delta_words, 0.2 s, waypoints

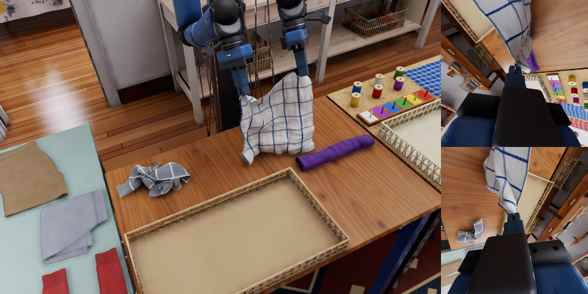R 25 587 827, 19 87 -46, 74 -43 -51, 2. L 209 587 908, 20 87 -45, 33 38 86, 2. Base. Camera 872, -5 70 72, 100 7 0

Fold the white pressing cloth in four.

R away 1 cw 1 close 2 L down 1 near 1 tipaway 0 close 2 B500499500
